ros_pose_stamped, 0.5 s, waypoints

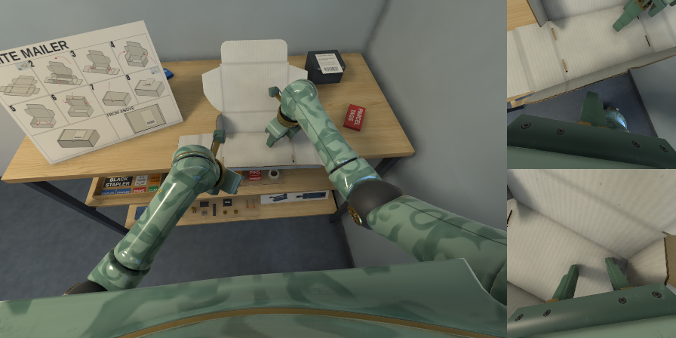R 565 -118 837, 20 15 -97, 62 -78 0, 50. L 412 32 871, 38 -25 -89, -55 -83 0, 0. Base. Camera 116 -6 1406, 51 -4 -86, -8 -100 0
right_pose: {position: {x: 0.5649, y: -0.1180, z: 0.8368}, orientation: {x: -0.936, y: -0.328, z: -0.120, w: 0.040}}
right_gripper: {position: 0.0496}
left_pose: {position: {x: 0.4121, y: 0.0324, z: 0.8714}, orientation: {x: 0.931, y: -0.279, z: 0.227, w: 0.067}}
left_gripper: {position: 0.0000}
base: {forward: 0.0000, left: 0.0000, turn_left: 0.000}

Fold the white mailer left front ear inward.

right_pose: {position: {x: 0.5615, y: -0.1180, z: 0.8275}, orientation: {x: -0.936, y: -0.330, z: -0.115, w: 0.038}}
right_gripper: {position: 0.0501}
left_pose: {position: {x: 0.4207, y: 0.1071, z: 0.8589}, orientation: {x: 0.954, y: -0.201, z: 0.215, w: 0.062}}
base: {forward: -0.0001, left: 0.0001, turn_left: 0.000}
